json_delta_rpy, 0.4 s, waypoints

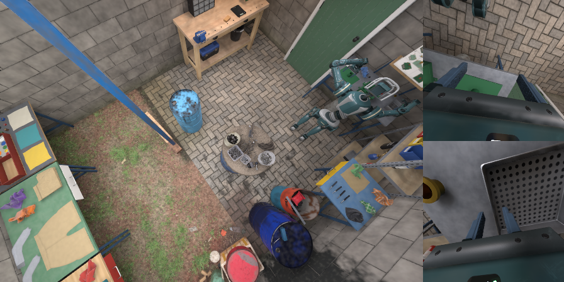R 589 -489 61, 1 1 -100, 100 -10 1, 40. L 378 298 204, 1 0 -100, 1 100 0, 110. Base. Camera -1887 513 1793, 17 17 -97, 75 -66 2

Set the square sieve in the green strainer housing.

{"right": {"position": {"x": 0.0, "y": 0.0, "z": -14.0}, "rotation": {"roll": -0.2, "pitch": -0.2, "yaw": -0.2}}, "left": {"position": {"x": 0.0, "y": 0.8, "z": 0.1}, "rotation": {"roll": 0.2, "pitch": -0.2, "yaw": 0.6}}}
